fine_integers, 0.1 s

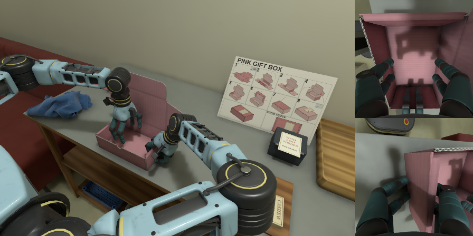R 479 -103 25, 0 46 -89, 2 89 46, 15, tips 19 -17 130, 19 14 129, -19 14 129, -19 -15 129. L 482 29 77, 1 -3 -100, 100 -1 1, 80, tips 19 49 131, 19 -48 131, -19 -50 131, -19 49 131. Base. Camera 63 -389 614, 70 34 -63, 48 -88 5
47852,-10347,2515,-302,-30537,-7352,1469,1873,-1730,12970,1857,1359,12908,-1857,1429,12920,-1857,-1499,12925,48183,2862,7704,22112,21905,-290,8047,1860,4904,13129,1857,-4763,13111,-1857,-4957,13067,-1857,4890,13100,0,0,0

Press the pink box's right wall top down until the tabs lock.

47853,-10273,2466,-304,-30521,-7366,949,1873,-1517,12963,1857,1058,12878,-1857,1001,12860,-1857,-1216,12915,48029,-467,10370,22239,21929,-201,8021,1860,4876,13129,1857,-4744,13161,-1857,-4933,13058,-1857,4832,13096,-5,-2,2
